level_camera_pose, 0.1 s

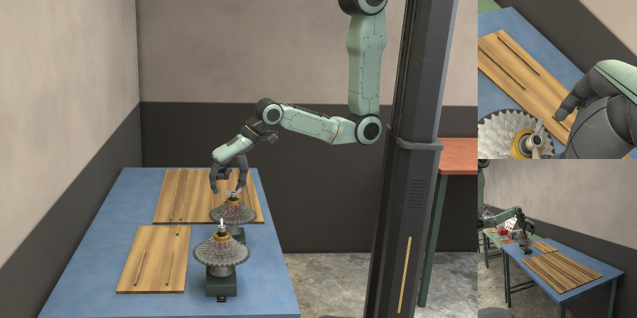R -22 495 1282, -1 100 0, -98 -1 -21, 31, tips 18 22 149, 20 92 150, 8 52 90, -13 49 79. Base. Camera 678, 1 30 95, 100 -2 0
R494624571499600500402499479031t500500500i500500500m500500500r500500500 B500500500

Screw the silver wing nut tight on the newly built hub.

R496624565499600500401499484034t500498500r500500501
